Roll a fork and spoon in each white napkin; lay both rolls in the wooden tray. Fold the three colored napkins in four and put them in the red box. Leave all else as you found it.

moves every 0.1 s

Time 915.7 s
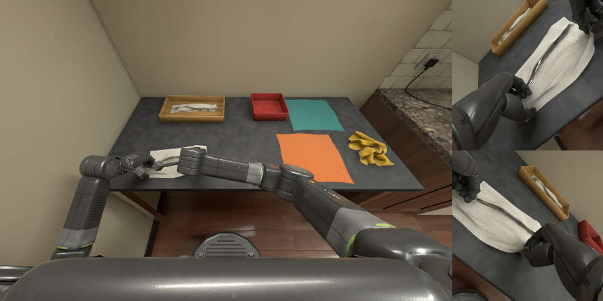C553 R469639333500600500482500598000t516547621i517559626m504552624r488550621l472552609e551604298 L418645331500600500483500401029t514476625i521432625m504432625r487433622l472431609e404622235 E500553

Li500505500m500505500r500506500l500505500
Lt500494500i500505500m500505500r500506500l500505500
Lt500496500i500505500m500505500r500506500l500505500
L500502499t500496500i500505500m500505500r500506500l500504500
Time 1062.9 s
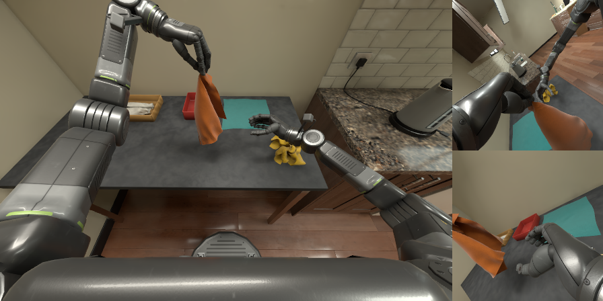C553 R529609362402521500500500600058t515510624i521583625m504583626r487584621l473586609e615597270 L483555365537593493409537516000t512455624i522451625m502448626r487453621l472452609e429562314 E500553

hold
hold
hold
hold
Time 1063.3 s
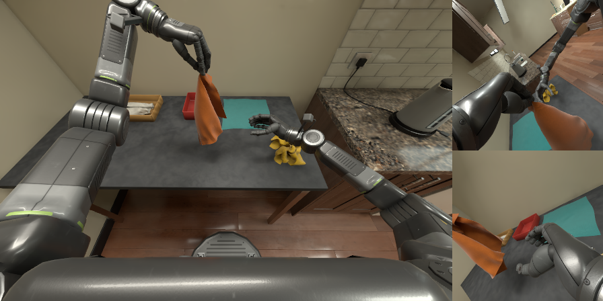C553 R529609362402521500500500600058t515510624i521583625m504583626r487584621l473586609e615597270 L483555365537593493409537516000t512455624i522451625m502448626r487453621l472452609e429562314 E500553

hold
hold
hold
hold
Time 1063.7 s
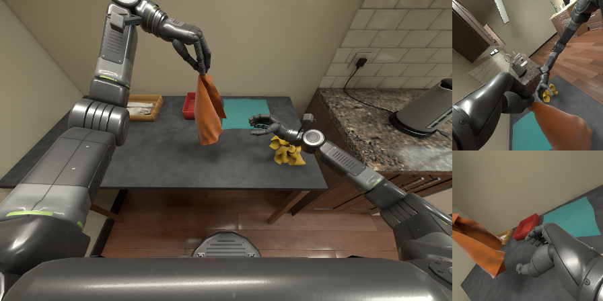C553 R529609362402521500500500600058t515510624i521583625m504583626r487584621l473586609e615597270 L483555365537593493409537516000t512455624i522451625m502448626r487453621l472452609e429562314 E500553

hold
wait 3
R496494503500501500500t500505500i500496500m500495500r500495500l500496500
R492490507500502501500t500510500i500490500m500490500r500490500l500490500
R488486511500503501500t500504500i500498500m500499500r500494500l500494500
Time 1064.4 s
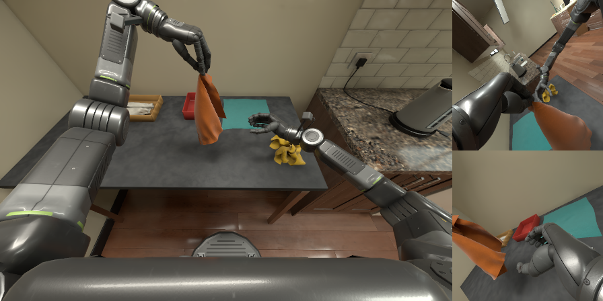C553 R528607364402520502502500600048t515515625i521578626m504578626r487579621l473580609e615596272 L483555365537593493409537516000t512455624i522451625m502448626r487453621l472452609e429562314 E500553

R485487511500504501500t501515498i500493499m500497499r500495500l500495500
R482487512500504501500t500502500i500496500m500495500r500497500
R480488511500505501500t500503500i500495500m500495500r500496500l500496500
R478491510500505501500t499498500i500500501m500499500
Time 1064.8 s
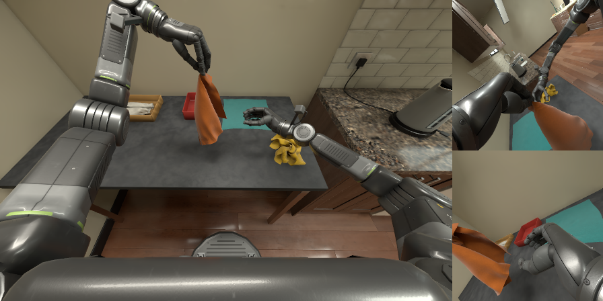C553 R521603369402519507507500600036t515522624i521572625m504573625r487573621l473575609e614590280 L483555365537593493409537516000t512455624i522451625m502448626r487453621l472452609e429562314 E500553

R478493508501504501500t501514497i500493499m500498499
R478497506t500501500i500499500m500498500
R479499505500501500500t500506499i500495499m500497500
R481500503t499493501i500502500m500499500e489487518
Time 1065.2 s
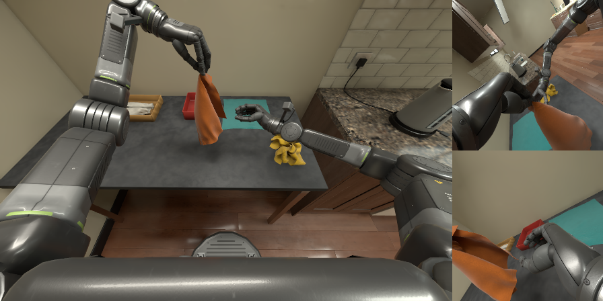C553 R513602372402517510511500599028t515528623i521569625m504571625r487572621l473573609e612580289 L483555365537593493409537516000t512455624i522451625m502448626r487453621l472452609e429562314 E500553

R483499501
R489500500t500495501
hold
hold
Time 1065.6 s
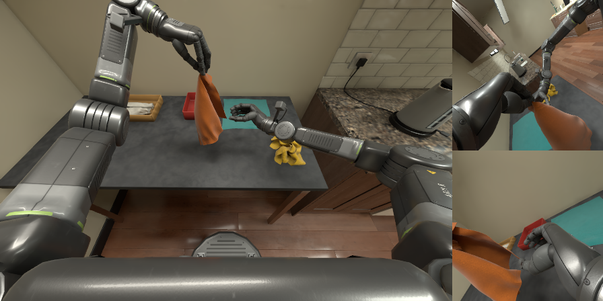C553 R508602373402518511511500599033t515523624i521570625m504571625r487572621l473573609e609578293 L483555365537593493409537516000t512455624i522451625m502448626r487453621l472452609e430562314 E500553

hold
hold
hold
R500498499
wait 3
R496499499
R492500499
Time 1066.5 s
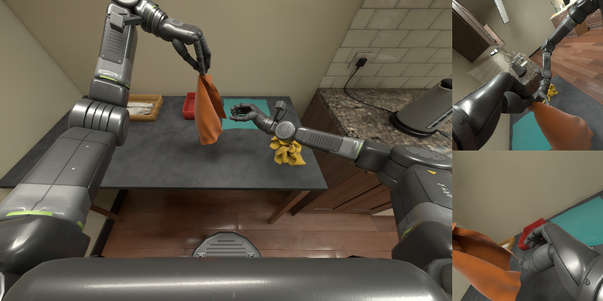C553 R508602373402518511511500599033t515523624i521571625m504571625r487572621l473573609e609577293 L483554365537593493409537516000t512455624i522451625m502448626r487453621l472452609e429562314 E500553

R487500499
R485501499
R484501499
R484501500
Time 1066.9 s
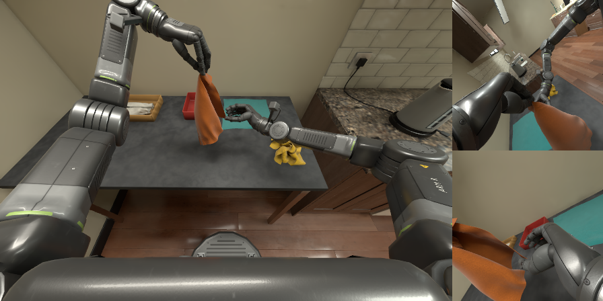C553 R503602373402517511511500599033t515523624i521571625m504571625r487572621l473573609e606576296 L483555365537593493409537516000t512455624i522451625m502448626r487453621l472452609e429562314 E500553

R486500500
R488499500
R493499499
hold
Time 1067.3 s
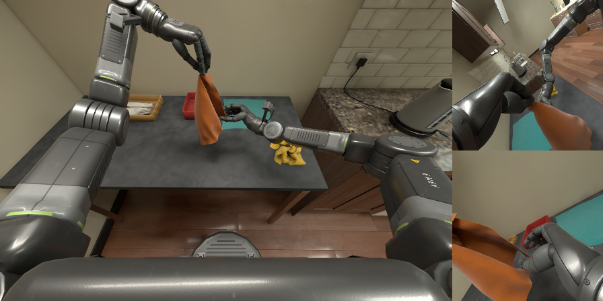C553 R499603373402518510511500599033t515523624i521571625m504571625r487572621l473573609e603575299 L483554365537593493409537516000t512455624i522451625m502448626r487453621l472452609e430562314 E500553

hold
Rt500503500i500498500m500498500r500498500l500498500
Rt500505500i500496500m500496500r500495500l500496500
Rm500496500l500496500
Rt500504500i500496500m500496500r500495500l500495500
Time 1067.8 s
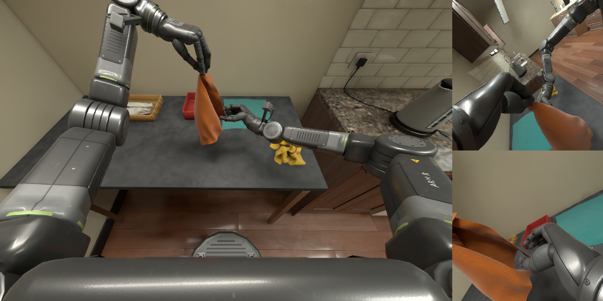C553 R499603373402518511511500599026t515527624i521567625m504567625r487567621l472570609e603575299 L483555365537593493409537516000t512455624i522451625m502448626r487453621l472452609e429562314 E500553

Rt500504500i500496500m500496500r500495500l500495500
Ri500496500m500496500r500495500l500495500
Rt500503500i500496500m500496500r500495500l500494500
Rt500503500i500496500m500496500r500495500l500494500
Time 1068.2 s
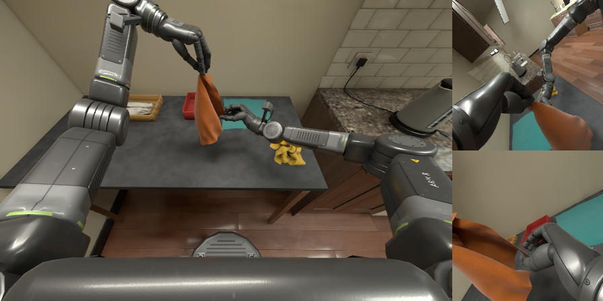C553 R499603373402518511511500599017t515531624i521562625m504562625r487561621l472563609e603575299 L483555365537593493409537516000t512455624i522451625m502448626r487453621l472452609e430562314 E500553

Rt500504500i500496500m500496500r500495500l500494500
Rt500504500i500496500m500496500r500495500l500494500
Rt500504500i500496500m500496500r500495500l500494500
Rt499504500i500495500m500496500r500495500l500494500
